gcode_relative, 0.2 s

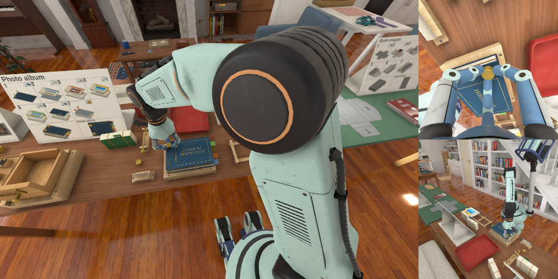R 399 308 922, 0 0 -100, 64 -77 0, 20, tips 0 -18 146, 15 9 146, -16 8 146. Base. Head -10 55. Camera 49 198 1421, 57 -10 -82, -17 -98 0

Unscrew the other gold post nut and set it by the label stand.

G91 G1 X-0.1 Y0.1 Z0.8 A0.0 B0.2 C25.5 S4.9
M100 (thumb) 0.0 1.1 -1.0
M100 (index) -0.8 -1.2 -0.4
